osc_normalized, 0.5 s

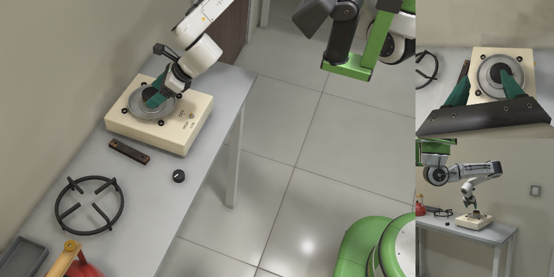R 909 132 158, 63 17 -76, 25 -97 0, 68. Base. Camera 402 950 1109, 24 -59 -77, -92 -39 1

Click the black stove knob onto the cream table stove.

[-0.522, 0.518, -0.172, -0.022, 0.043, 0.409, -0.06, 0.000, 0.000, 0.000]
